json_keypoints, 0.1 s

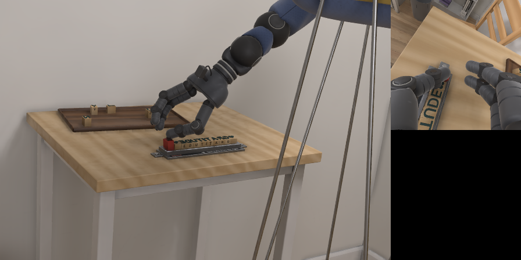R 551 -180 863, 41 59 -70, 91 -24 33, 26, tips 0 -21 173, 15 27 178, -15 28 178. Base. Camera -189 944 1273, 49 -82 -29, -84 -53 9
{"arm": {"points": [502.2, -251.0, 946.6, 530.3, -175.0, 855.2, 572.2, -186.0, 870.5], "thumb": [0.0, -21.2, 173.3], "index": [15.2, 26.9, 177.6], "middle": [-15.2, 27.6, 178.0]}, "base": [0.0, 0.0, 0.000]}

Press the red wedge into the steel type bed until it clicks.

{"arm": {"points": [502.9, -251.7, 938.6, 525.2, -175.1, 844.0, 580.7, -189.6, 865.0], "thumb": [0.0, -36.7, 178.9], "index": [15.2, 27.0, 177.5], "middle": [-15.2, 28.2, 177.8]}, "base": [0.1, 0.0, 0.000]}
